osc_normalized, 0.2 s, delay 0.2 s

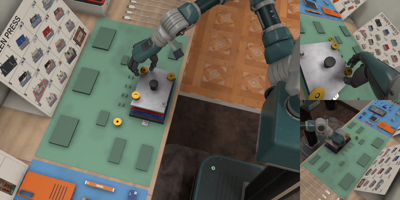R 525 -151 88, 0 0 -100, 85 53 0, 37, tips 15 21 125, 24 73 126, 6 73 126, -10 40 66, -22 39 60. Base. Camera 351 498 1051, 11 -48 -87, -97 -26 2

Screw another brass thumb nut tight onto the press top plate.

[-0.004, 0.002, -0.001, 0.001, 0.001, -0.016, 0.53, 0.001, 0.017, 0.000, 0.002, -0.023, 0.000, 0.000, -0.020, 0.000, 0.000, 0.000, 0.000, 0.000, 0.000, 0.000, 0.000, 0.000, 0.000]
